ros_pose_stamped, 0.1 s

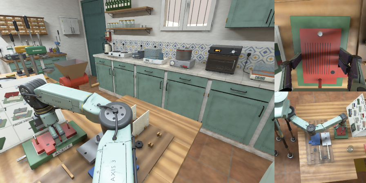R 826 -58 921, 1 -7 -100, -99 -15 0, 99. Base. Camera 227 -58 1368, 70 -57 -43, -63 -77 0
pose: {position: {x: 0.8265, y: -0.0584, z: 0.9205}, orientation: {x: 0.759, y: -0.650, z: 0.028, w: 0.025}}
gripper: {position: 0.0994}
base: {forward: 0.0000, left: 0.0000, turn_left: 0.000}

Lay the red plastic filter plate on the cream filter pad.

pose: {position: {x: 0.8264, y: -0.0583, z: 0.9203}, orientation: {x: 0.759, y: -0.650, z: 0.028, w: 0.025}}
gripper: {position: 0.1126}
base: {forward: 0.0000, left: -0.0001, turn_left: 0.000}
